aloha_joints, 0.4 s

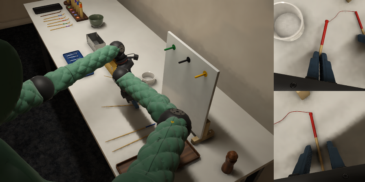R joints 68 -1 -92 52 -128 85 116, 922 127 15, 21 -31 -93, -83 -55 0, 33. L joints 59 18 -44 40 70 -80 102, 1043 220 53, 3 -44 -90, -100 -6 0, 4. Torso joints 803. Camera -23 -352 1044, 67 34 -66, 46 -89 2
[1.027, 0.306, -0.767, 0.699, 1.224, -1.399, 1.779, 0.04, 1.188, -0.026, -1.600, 0.914, -2.229, 1.479, 2.032, 0.30, 0.803]

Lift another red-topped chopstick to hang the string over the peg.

[1.027, 0.305, -0.766, 0.699, 1.224, -1.400, 1.779, 0.00, 1.189, -0.028, -1.599, 0.910, -2.228, 1.479, 2.031, 0.00, 0.803]
